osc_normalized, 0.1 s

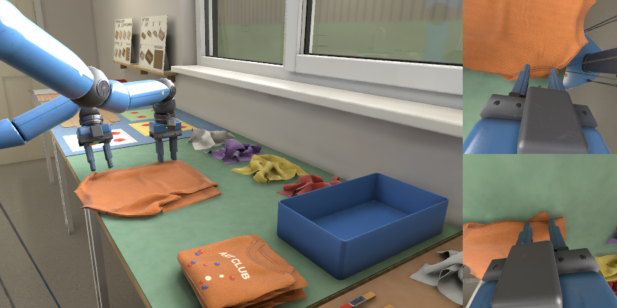R 586 129 810, 0 0 -100, 100 0 0, 35. L 375 134 821, 0 -50 -87, -100 0 0, 40. Base. Camera 140 -965 1209, 51 80 -32, 84 -54 0

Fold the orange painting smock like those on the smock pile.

[0.000, 0.000, -0.013, 0.000, 0.000, 0.000, 0.25, 0.001, 0.000, -0.021, 0.000, 0.000, 0.000, 0.14, 0.000, 0.000, 0.000]
